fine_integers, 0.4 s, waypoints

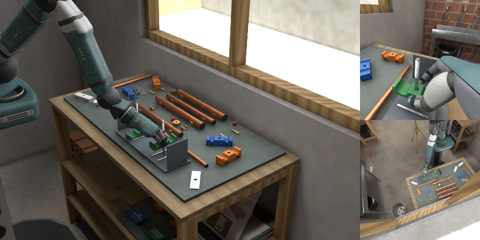R 447 -413 84, 59 2 -81, 2 -100 0, 14, tips 16 27 124, 15 66 125, 7 45 63. Base. Camera -236 -1500 853, 50 72 -47, 82 -57 -1
44697,-41314,8355,-29762,-321,-9746,1352,1569,2711,12410,1537,6631,12529,664,4493,6294,0,0,0

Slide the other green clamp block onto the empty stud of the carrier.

44659,-41194,4295,-29765,-311,-9749,47,1654,4502,11913,1791,4848,12000,664,4449,6318,13,0,2
